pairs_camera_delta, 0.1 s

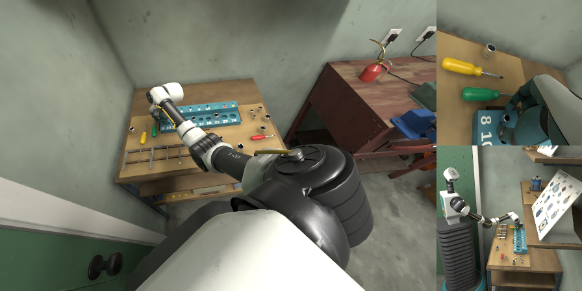R -287 -121 813, 0 56 83, -93 -30 20, 14, tips 15 27 125, 15 67 126, 7 43 69, -10 41 62, -22 39 56. Base. Head -43 55. Camera 658, 0 -57 -82

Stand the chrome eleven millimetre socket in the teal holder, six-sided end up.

position x=+0 y=+0 z=+0 grip=+1 thumb thumb_x=+0 thumb_y=-1 thumb_z=+0 index index_x=+0 index_y=+1 index_z=+0 middle middle_x=-1 middle_y=-1 middle_z=+3 ring ring_x=+0 ring_y=+0 ring_z=+1 little little_x=+0 little_y=+0 little_z=+3 | base forward=+0 left=+0 turn_left=+0.0 | head pan=+0.1 tilt=-0.1
